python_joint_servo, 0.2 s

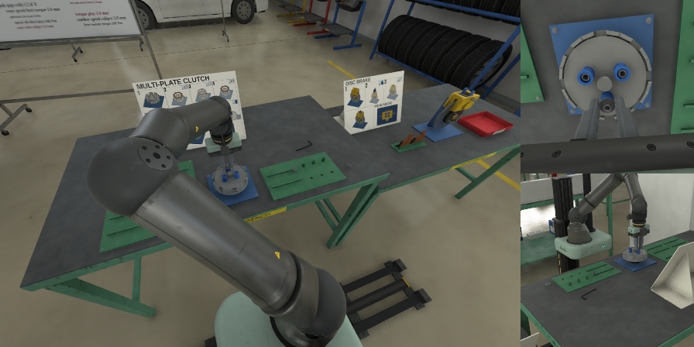R joints -58 45 -73 105 47 68 151, 526 67 93, 0 0 -100, 1 100 0, 22. Torso joints 469. Base. Camera 6 124 625, 62 -22 -75, -34 -94 0
arm.servo_j([-1.018, 0.782, -1.271, 1.825, 0.813, 1.182, 2.628])
arm.gripper.move(0.022)
torso.move(0.469)
base.move(0.000, 0.000, 0.000)

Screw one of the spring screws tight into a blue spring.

arm.servo_j([-1.013, 0.770, -1.257, 1.825, 0.800, 1.173, 2.574])
arm.gripper.move(0.035)
